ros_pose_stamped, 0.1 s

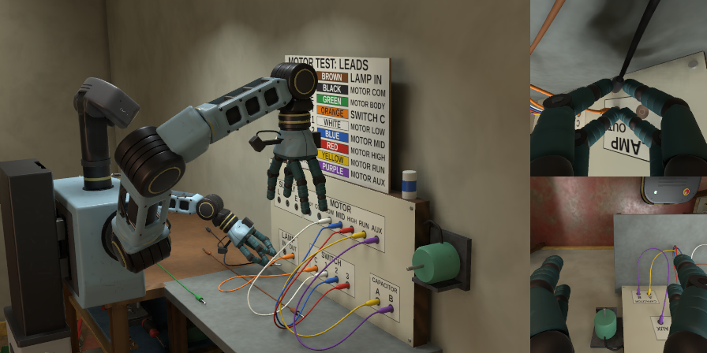R 320 -419 384, 0 0 -100, 0 100 0, 112, tips 19 -66 131, 19 66 131, -19 66 131, -19 -66 131. L 566 177 58, 57 -52 -64, 68 74 0, 8, tips 18 11 131, 19 -13 130, -19 -5 131, -19 7 131. Base. Camera -314 -1515 691, 45 87 -20, 88 -47 -3
right_pose: {position: {x: 0.3197, y: -0.4190, z: 0.3837}, orientation: {x: 0.000, y: -1.000, z: -0.001, w: 0.001}}
right_gripper: {position: 0.1117}
right_thumb: {thumb_x: 0.0186, thumb_y: -0.0659, thumb_z: 0.1311}
right_index: {index_x: 0.0186, index_y: 0.0657, index_z: 0.1312}
right_middle: {middle_x: -0.0186, middle_y: 0.0657, middle_z: 0.1312}
right_ring: {ring_x: -0.0186, ring_y: -0.0657, ring_z: 0.1312}
left_pose: {position: {x: 0.5662, y: 0.1774, z: 0.0579}, orientation: {x: 0.330, y: 0.844, z: -0.152, w: 0.394}}
left_gripper: {position: 0.0083}
left_thumb: {thumb_x: 0.0183, thumb_y: 0.0114, thumb_z: 0.1308}
left_index: {index_x: 0.0186, index_y: -0.0131, index_z: 0.1305}
left_middle: {middle_x: -0.0186, middle_y: -0.0047, middle_z: 0.1306}
left_ring: {ring_x: -0.0186, ring_y: 0.0075, ring_z: 0.1306}
base: {forward: 0.0000, left: 0.0000, turn_left: 0.000}

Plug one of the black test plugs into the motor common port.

right_pose: {position: {x: 0.3201, y: -0.4191, z: 0.3836}, orientation: {x: 0.000, y: -1.000, z: -0.001, w: 0.001}}
left_pose: {position: {x: 0.5595, y: 0.1835, z: 0.0648}, orientation: {x: 0.331, y: 0.844, z: -0.153, w: 0.393}}
left_gripper: {position: 0.0000}
left_thumb: {thumb_x: 0.0183, thumb_y: 0.0058, thumb_z: 0.1287}
left_index: {index_x: 0.0186, index_y: -0.0037, index_z: 0.1274}
left_middle: {middle_x: -0.0186, middle_y: 0.0037, middle_z: 0.1267}
left_ring: {ring_x: -0.0186, ring_y: -0.0011, ring_z: 0.1269}
base: {forward: 0.0001, left: 0.0000, turn_left: 0.000}
